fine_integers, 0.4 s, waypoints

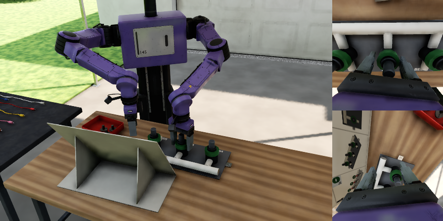R 540 -149 131, 0 0 -100, -100 7 0, 67. L 596 43 57, 0 0 -100, -70 -72 0, 67. Base. Camera 1610 -125 799, -87 9 -49, 14 99 -6
53986,-14947,13071,21449,-22947,-14,6693,59553,4269,5688,29111,-11778,78,6706,0,0,0

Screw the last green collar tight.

53863,-14953,14403,21448,-22946,-14,6693,59449,4313,7004,29058,-11896,71,6706,16,1,-6
